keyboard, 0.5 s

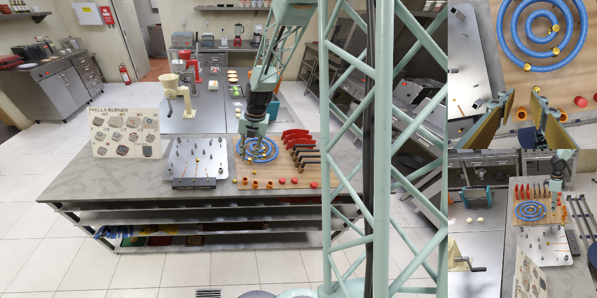R 126 601 612, -1 100 1, 96 1 -29, 38. Camera 726, 0 67 75, 100 0 0

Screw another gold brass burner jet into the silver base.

> d35 f44 s9 q15
